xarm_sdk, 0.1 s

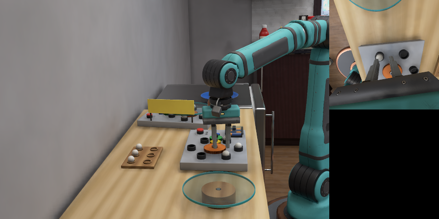R 350 401 939, 0 0 -100, 96 27 0, 28. Camera 142 1534 1392, 31 -91 -28, -95 -31 -6
arm.set_servo_cartesian([349.7, 401.4, 938.6, 179.9, 0.2, 105.7])
arm.set_gripper_position(219)

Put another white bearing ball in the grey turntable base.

arm.set_servo_cartesian([407.6, 409.9, 945.4, 179.9, 0.2, 105.6])
